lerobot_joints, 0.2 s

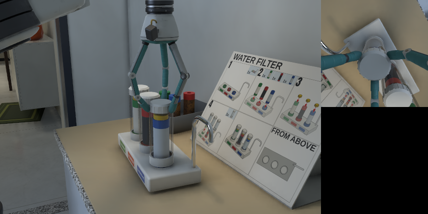R joints 135 71 -108 119 110 -100 -70, 491 -366 185, 0 0 -100, -48 88 0, 49, tips 0 -31 199, 26 15 199, -26 16 199. Torso joints 262. Base. Camera 235 -1075 409, 32 90 -29, 94 -34 -1
{"j1.pos": 134.8, "j2.pos": 70.7, "j3.pos": -107.6, "j4.pos": 119.0, "j5.pos": 109.5, "j6.pos": -100.3, "j7.pos": -70.5, "grip.pos": 28, "thumb_x.pos": 0.0, "thumb_y.pos": -30.8, "thumb_z.pos": 199.0, "index_x.pos": 26.4, "index_y.pos": 14.9, "index_z.pos": 199.0, "middle_x.pos": -26.5, "middle_y.pos": 16.0, "middle_z.pos": 198.9, "t1.pos": 262.1, "forward.pos": 0.0, "left.pos": 0.0, "turn_left.pos": 0.0}

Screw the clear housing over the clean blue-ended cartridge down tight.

{"j1.pos": 136.0, "j2.pos": 70.6, "j3.pos": -108.9, "j4.pos": 119.1, "j5.pos": 109.8, "j6.pos": -99.9, "j7.pos": -36.5, "grip.pos": 19, "thumb_x.pos": 0.0, "thumb_y.pos": -14.0, "thumb_z.pos": 194.6, "index_x.pos": 3.6, "index_y.pos": 2.4, "index_z.pos": 192.4, "middle_x.pos": -4.3, "middle_y.pos": 1.7, "middle_z.pos": 192.3, "t1.pos": 262.2, "forward.pos": 0.1, "left.pos": 0.1, "turn_left.pos": 0.0}
